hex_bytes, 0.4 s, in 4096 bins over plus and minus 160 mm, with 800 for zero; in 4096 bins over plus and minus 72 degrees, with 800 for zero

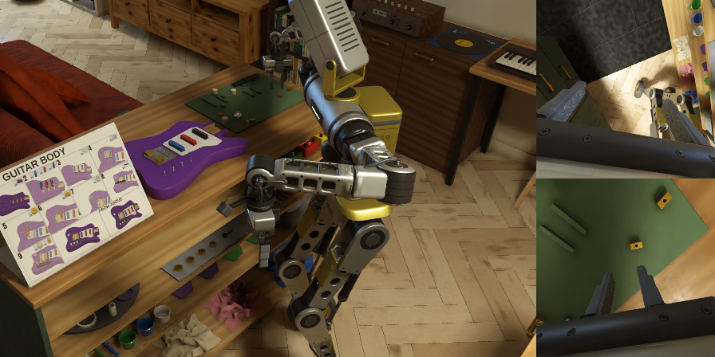R 81 1113 2156, 0 100 0, 98 0 19, 34. L 16 954 1046, 0 100 0, -23 0 97, 110. Base. Camera 1189, 3 59 81, 100 -4 0

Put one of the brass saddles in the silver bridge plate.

8EB9148518057FB800B15800800800800800800000800800800
